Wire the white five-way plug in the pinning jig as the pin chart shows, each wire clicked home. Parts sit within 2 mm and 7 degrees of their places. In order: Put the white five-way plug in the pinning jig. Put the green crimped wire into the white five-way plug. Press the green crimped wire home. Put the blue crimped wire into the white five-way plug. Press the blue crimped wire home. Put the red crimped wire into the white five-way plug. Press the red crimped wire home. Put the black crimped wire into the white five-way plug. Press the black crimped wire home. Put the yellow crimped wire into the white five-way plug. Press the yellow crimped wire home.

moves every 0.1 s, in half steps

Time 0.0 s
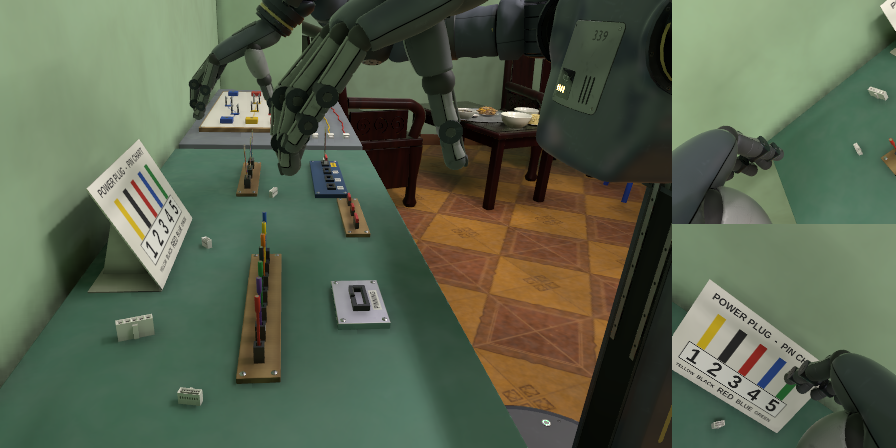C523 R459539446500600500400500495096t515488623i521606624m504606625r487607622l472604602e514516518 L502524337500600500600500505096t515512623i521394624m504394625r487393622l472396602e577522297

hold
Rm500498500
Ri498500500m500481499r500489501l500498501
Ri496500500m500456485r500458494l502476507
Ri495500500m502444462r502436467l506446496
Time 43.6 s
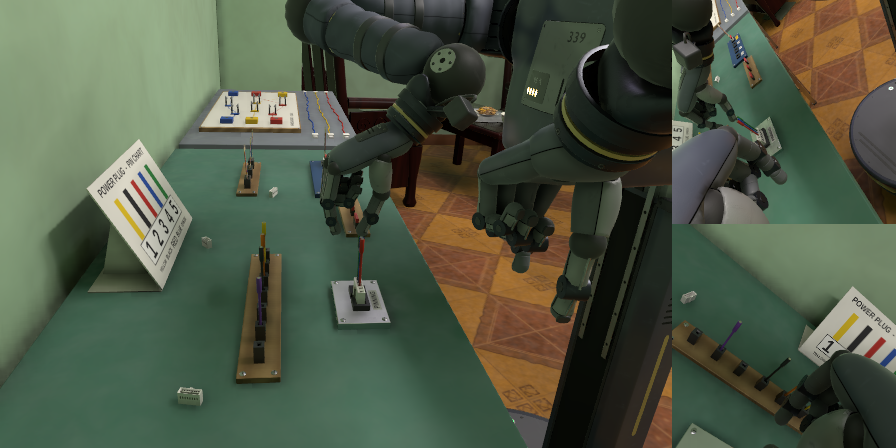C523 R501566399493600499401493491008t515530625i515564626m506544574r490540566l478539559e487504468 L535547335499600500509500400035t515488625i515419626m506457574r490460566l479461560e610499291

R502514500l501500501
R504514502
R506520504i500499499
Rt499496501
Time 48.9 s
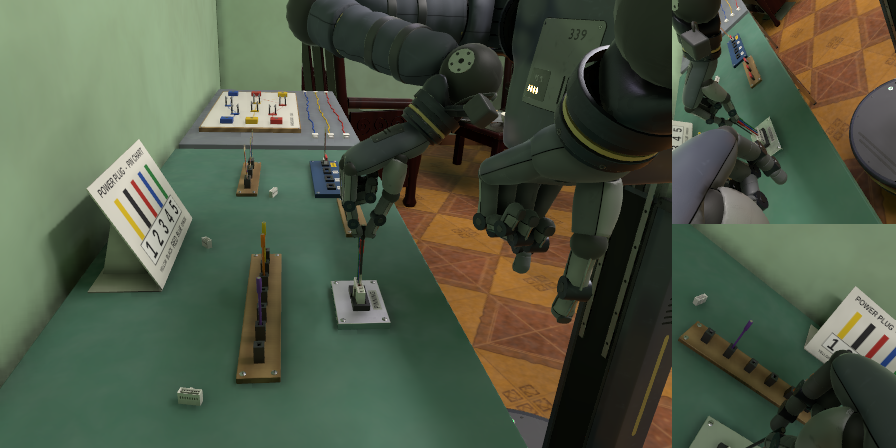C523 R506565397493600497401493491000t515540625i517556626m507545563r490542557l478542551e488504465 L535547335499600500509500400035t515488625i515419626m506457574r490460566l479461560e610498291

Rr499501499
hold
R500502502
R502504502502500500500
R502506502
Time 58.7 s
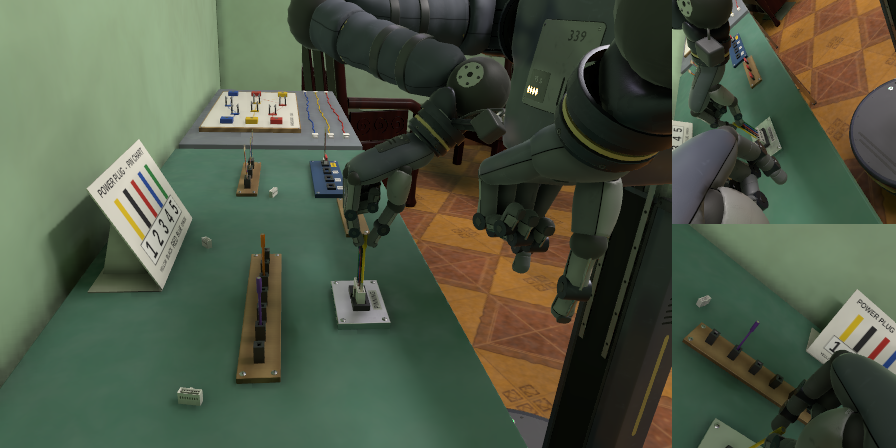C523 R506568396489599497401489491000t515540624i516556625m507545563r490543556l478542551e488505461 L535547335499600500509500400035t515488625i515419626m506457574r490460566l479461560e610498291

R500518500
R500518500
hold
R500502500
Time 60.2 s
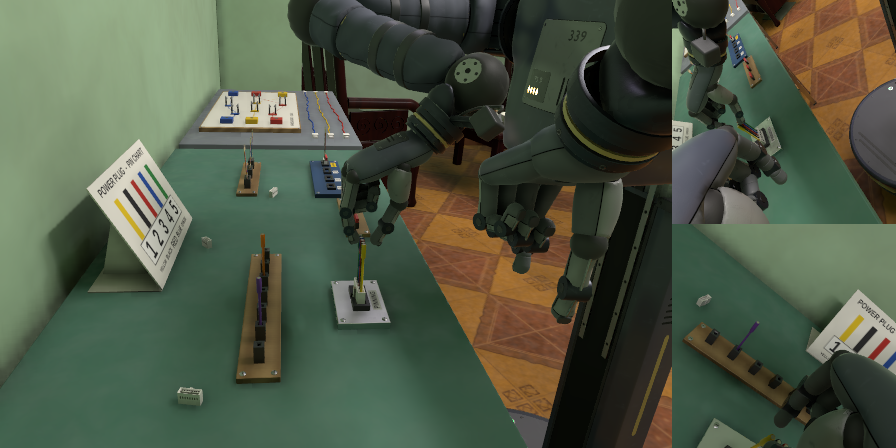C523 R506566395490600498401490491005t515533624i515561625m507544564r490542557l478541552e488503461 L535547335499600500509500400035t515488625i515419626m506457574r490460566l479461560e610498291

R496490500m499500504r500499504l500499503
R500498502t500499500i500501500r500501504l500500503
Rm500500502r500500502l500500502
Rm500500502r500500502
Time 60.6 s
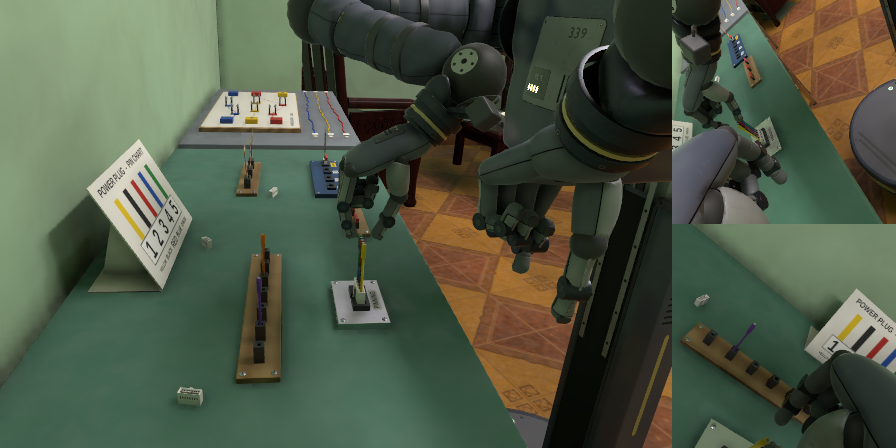C523 R506565396492600499401492492007t515531624i516563625m506544569r490542564l478540557e488503462 L535547335499600500509500400035t515488625i515419626m506457574r490460566l479461560e610498291

Rm500500502
Rm500500502r500499501l501500501
R496500500m500500502r500499501
R484498498m500500502
R472498497m500500502r500500501l500499501
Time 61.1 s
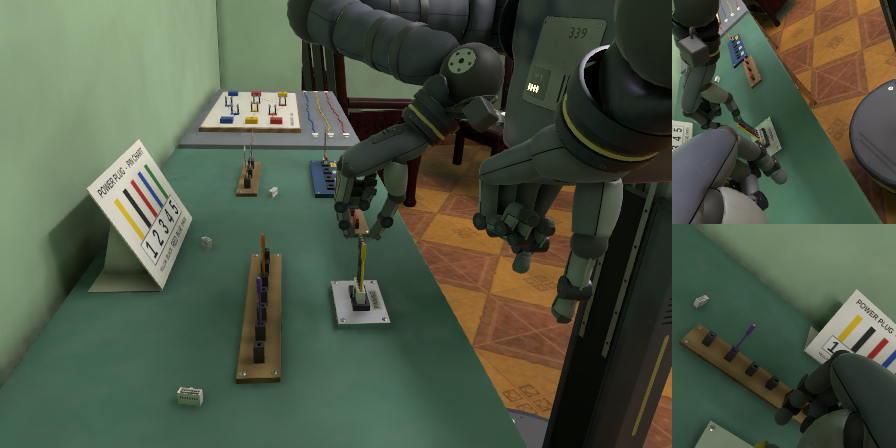C523 R504564395492600499401492492008t515531624i515563625m506543572r490540565l479540559e488503463 L535547335499600500509500400035t515488625i515419626m506457574r490460566l479461560e610498291

R478502499m500500502
R492508500
R500512500
R502514500
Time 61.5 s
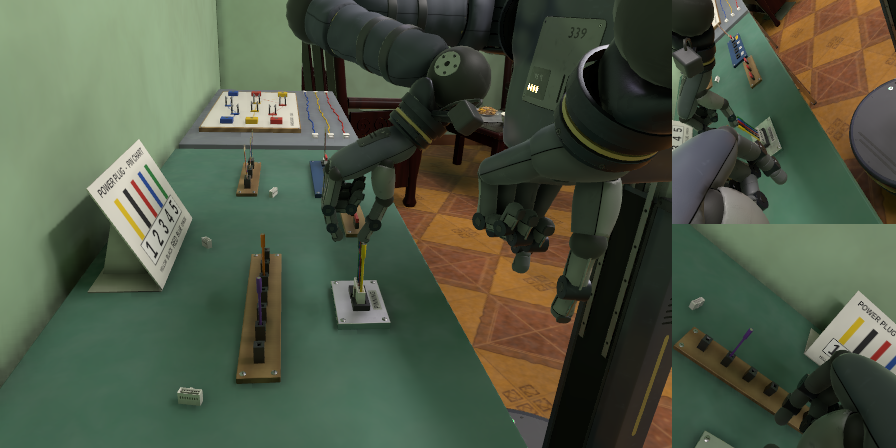C523 R502566395493600499401493492008t515531624i515563625m506543574r490540566l478539560e488504464 L535547335499600500509500400035t515488625i515419626m506457574r490460566l479461560e610498291

R506516502
R508518504t500498501
R504518504
R500514502t500494502
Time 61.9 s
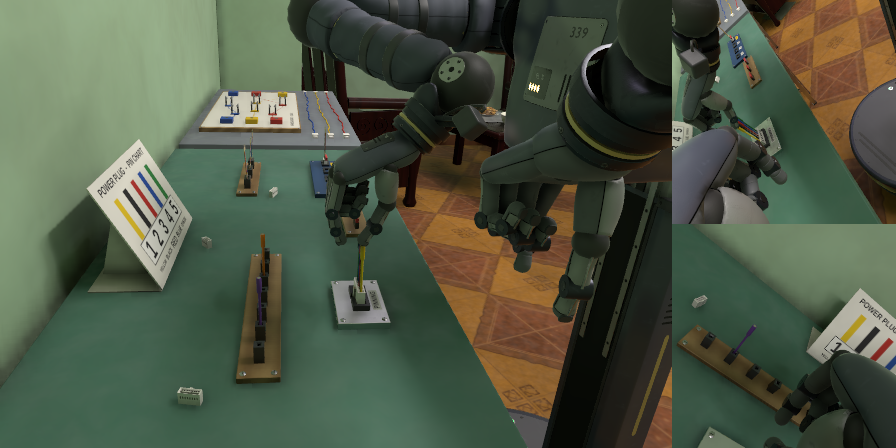C523 R503567395492600498401492492002t516536622i515563625m506543574r490540566l478539560e488505464 L536547335499600500509500400035t515488625i515419626m506457574r490460566l479461560e610497291

R496506502t499491503
R492498500t499490503
R492492500t499491503
R498488502502500500500t500493501
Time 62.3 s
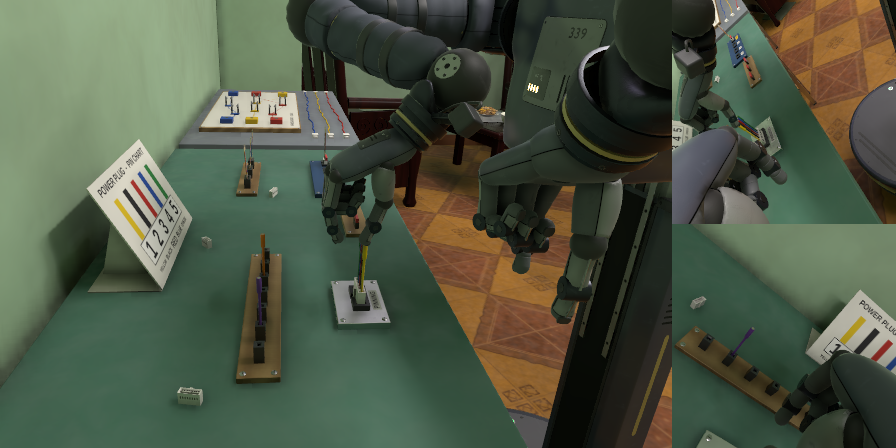C523 R502566395493600499401493492009t515530625i515563625m506543574r490540566l478539560e488504464 L535548335499600500509500400035t515488625i515419626m506457574r490460566l479461560e610498291

R500488502t500499500
Rt500503499
Rt500505499
hold
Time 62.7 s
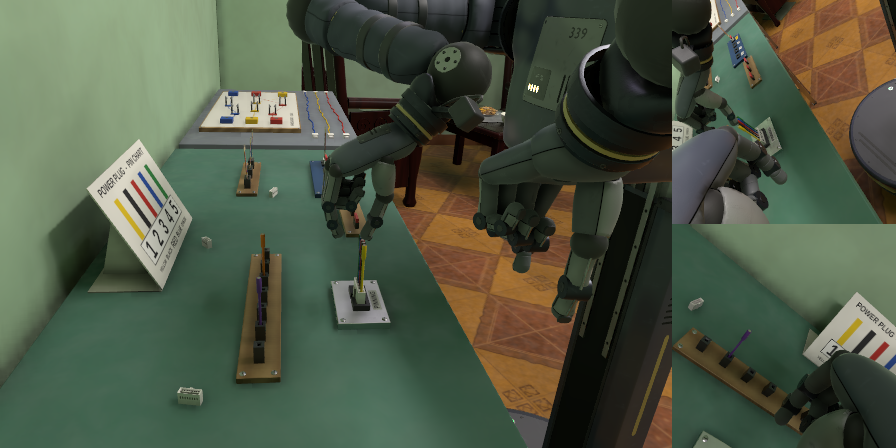C523 R502564395493600500401493492011t515528625i515563625m506543574r490540566l478539560e488503464 L535547335499600500509500400035t515488625i515419626m506457574r490460566l479461560e610498291

hold
R502484502t500496500i499504500e500486502
R502466504t500487500i499513500e498474508
R502454514t500485500i500515500e498462516
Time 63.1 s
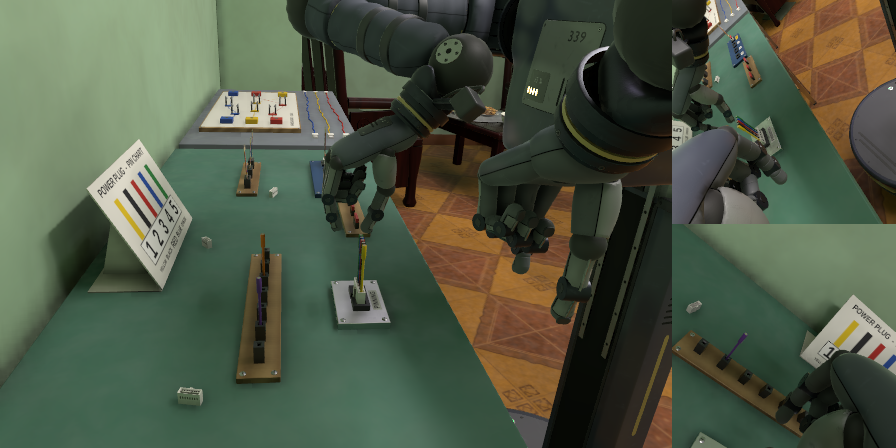C523 R502561396493600500401493492015t515526625i515568625m506543574r490540566l478539560e488501465 L535548335499600500509500400035t515488625i515419626m506457574r490460566l479461560e610499291

R503446526e501436526
R505450544i500505500e501440540
R508456558e503444552
R510462560e508432556
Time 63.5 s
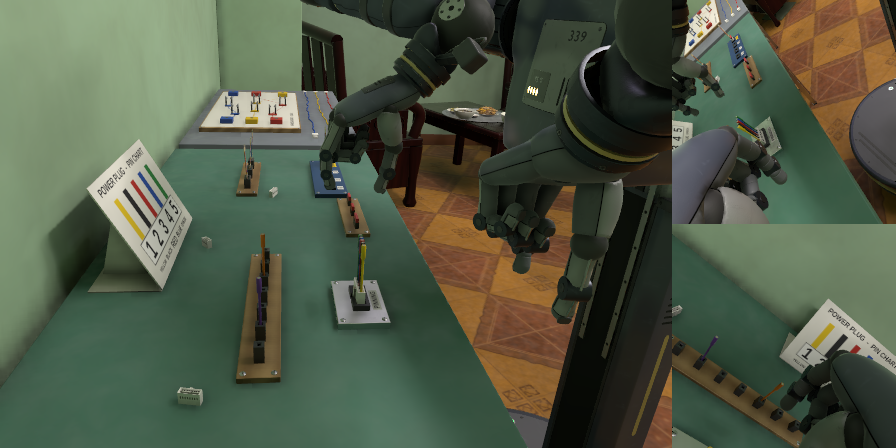C523 R503550405493600499401493492031t515515625i515579625m506543574r490540566l478539560e488488473 L535547335499600500509500400035t515488625i515419626m506457574r490460566l479461560e610499291

R508470556e515428550
R507478542e513452538
R505486528e507478528
R500494512
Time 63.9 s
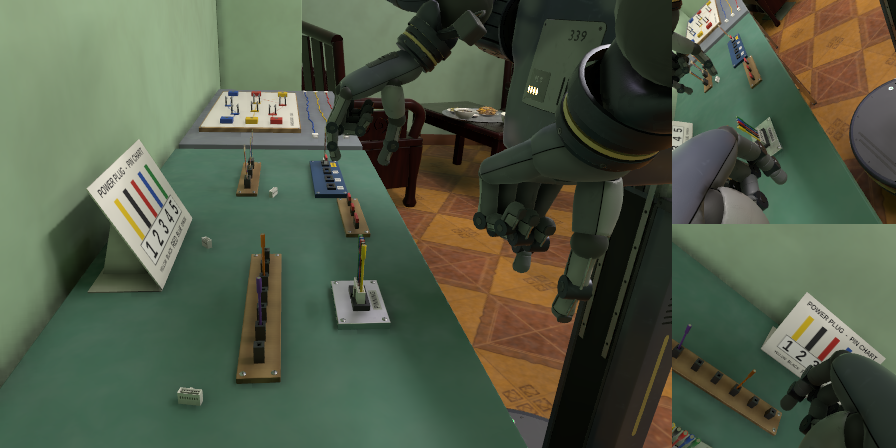C523 R504545414492600499401492492031t515515625i515579625m506543574r490540566l478539560e491477482 L536547335499600500509500400035t515488625i515419626m506457574r490460566l479461560e610498291

hold
R500500500
hold
hold
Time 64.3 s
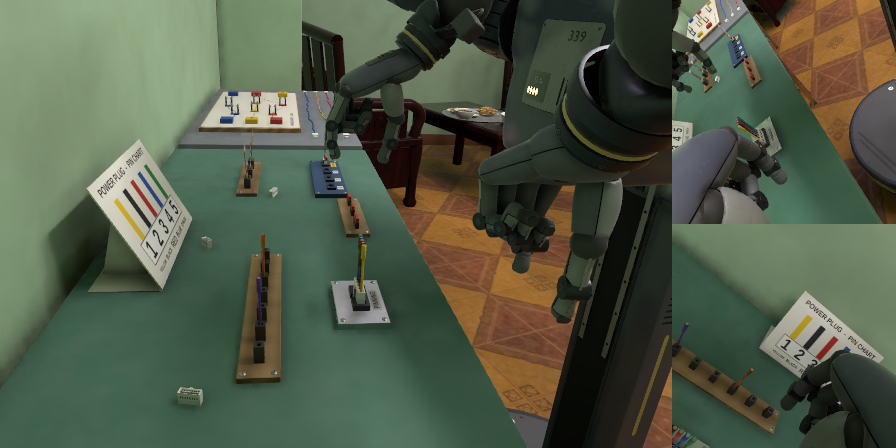C523 R504545415493600500401493492031t515515625i515579625m506543574r490540566l478539560e491477482 L535547335499600500509500400035t515488625i515419626m506457574r490460566l479461560e610498291

hold
hold
hold
hold
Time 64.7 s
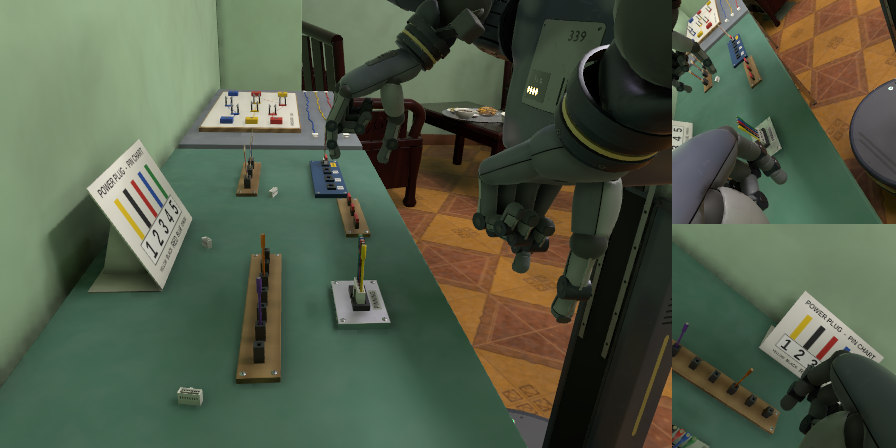C523 R504545415493600500401493492031t515515625i515579625m506543574r490540566l478539560e491477482 L535547335499600500509500400035t515488625i515419626m506457574r490460566l479461560e610498291

hold
hold
hold
hold
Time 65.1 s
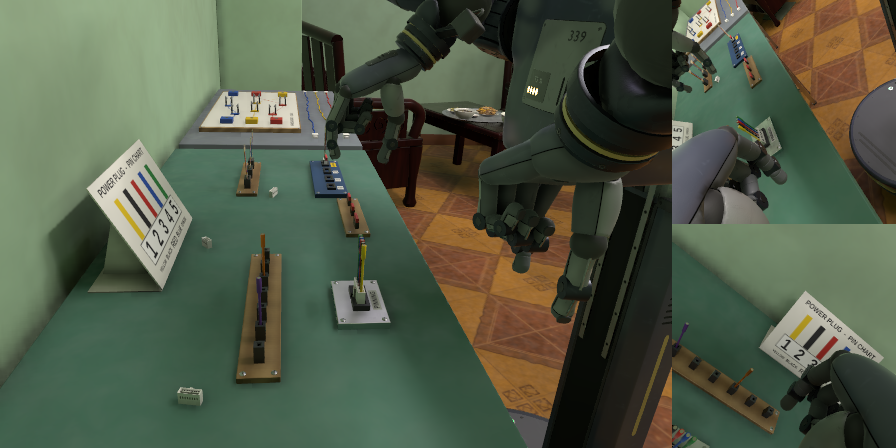C523 R504545415493600500401493492031t515515625i515579625m506543574r490540566l478539560e491477482 L535547335499600500509500400035t515488625i515419626m506457574r490460566l479461560e610498291

done
